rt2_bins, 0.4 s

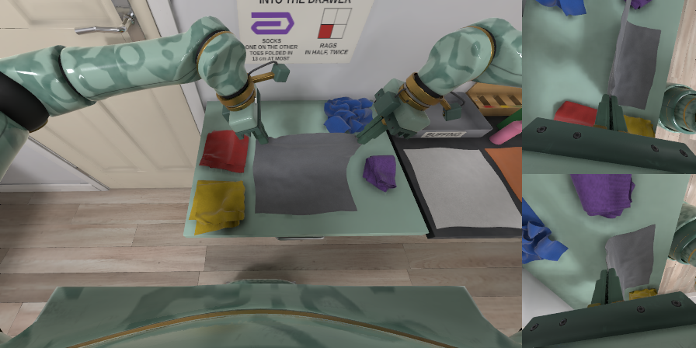R 480 -247 901, 1 33 -94, -100 -1 -2, 2. L 478 -5 904, 2 -35 -94, -100 -1 -1, 2. Base. Head 0 60. Camera 169 0 1270, 50 0 -87, 0 -100 0

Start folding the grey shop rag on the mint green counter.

0 108 131 113 129 106 126 254 106 131 112 128 107 133 255 128 128 128 128 128
